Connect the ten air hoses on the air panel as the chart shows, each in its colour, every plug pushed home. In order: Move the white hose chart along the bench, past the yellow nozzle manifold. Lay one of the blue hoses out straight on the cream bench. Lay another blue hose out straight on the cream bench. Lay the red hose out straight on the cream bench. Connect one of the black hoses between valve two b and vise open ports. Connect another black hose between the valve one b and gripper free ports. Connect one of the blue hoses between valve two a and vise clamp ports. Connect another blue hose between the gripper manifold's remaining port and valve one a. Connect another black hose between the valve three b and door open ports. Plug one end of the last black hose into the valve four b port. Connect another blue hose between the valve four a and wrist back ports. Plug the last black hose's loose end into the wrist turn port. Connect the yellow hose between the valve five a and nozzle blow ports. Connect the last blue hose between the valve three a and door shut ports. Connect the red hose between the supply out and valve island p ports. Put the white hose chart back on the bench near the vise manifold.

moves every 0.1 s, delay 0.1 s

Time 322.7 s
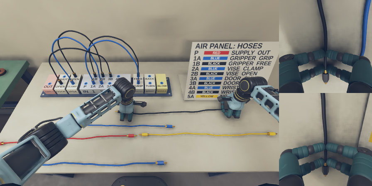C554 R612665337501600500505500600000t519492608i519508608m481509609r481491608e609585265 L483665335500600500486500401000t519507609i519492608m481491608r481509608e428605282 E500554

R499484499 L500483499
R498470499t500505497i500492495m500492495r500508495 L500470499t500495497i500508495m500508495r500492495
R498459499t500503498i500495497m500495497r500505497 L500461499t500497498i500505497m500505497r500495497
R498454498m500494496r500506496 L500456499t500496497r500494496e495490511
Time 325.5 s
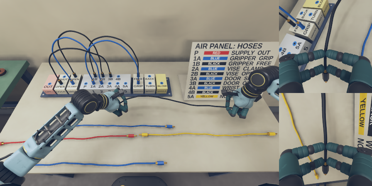C554 R602643327501600500521500598000t519492609i519509609m481509609r481490609e619573254 L479641339552572547540528413000t519508609i519492609m481491609r481509609e403610255 E500554

R474497498501505500500 L486494509513492479500
R471497498500506500500 L485493511513492480500
R468497498500505501500 L483493513513492480500
R464497497500506501500 L483491515513491480500
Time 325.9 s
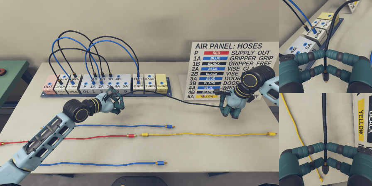C554 R594642327501600500527500596000t519492609i519509609m481509609r481490609e618574255 L475639343562551560554528420000t519508609i519492609m481491609r481509609e400610246 E500554

R462497497500506500500 L484491516513491480500
R458498497500506500500 L486489517514490480500
R455498497500507500500 L487488519514489481500e472472530
R450499497500508501500 L487488523513487482500e477475534
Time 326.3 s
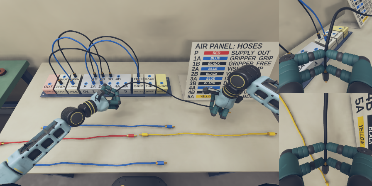C554 R581641327501600500533500594000t519492609i519509609m481509609r481490609e616578258 L471635348565528571567524430000t519508609i519492609m481491609r481509609e396607244 E500554

R445499497500508501500 L488487525511485483500
R440500497500508501500e477522523 L493485526510484483500
R438501496500509500500t500504497i500494495m500493495r500507495e473522525 L501482527508483484500
R441501497501509500500t500505496i500493494m500492494r500508494 L504483527506480486500
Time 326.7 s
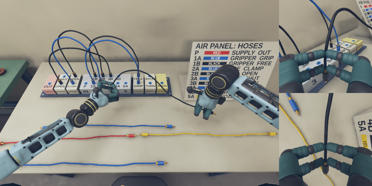C554 R564641326500600500542500591000t519492609i519509609m481509609r481490609e611584264 L468630357555507583581518445000t519508609i519492609m481491609r481509609e392602253 E500554

R447502497501508500500i500492494m500491494r500509494 L506486526503478488500
R458502497501507501500t500506496i500491494m500490493r500510493 L505490523500476490500e568538484
R467502497500506501500t500507495i500490492m500489492r500511492 L503493519498476492500e563529490
R476501498500506501500m500489491r500511491 L503495516496475493500
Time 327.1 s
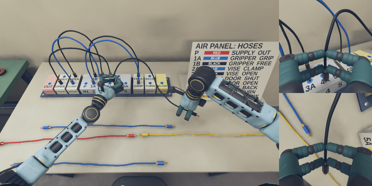C554 R547642325500600500550500587000t519492609i519508609m481509609r481491609e602591271 L469626366535497594594507466000t519508609i519492609m481491609r481509609e409614250 E500554

R482500498500505500500t500505497i500493495m500492494r500508494 L503497514495475494500
R487500499500504500500t500503498i500495497m500495496r500505496 L503498513495475494500
R491500499500504500500 L502499512495476495500
R494500499 L501501515496478495500
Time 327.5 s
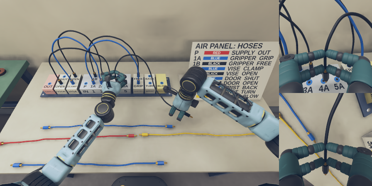C554 R541642325500600500555500584000t519492609i519509609m481509609r481490609e597594273 L469625371508501600600500492000t519508609i519492609m481491609r481509609e425619250 E500554

R497499499500503500500 L499502520496481496500
L498503529497487497500
R499499499 L495505536
L495506539
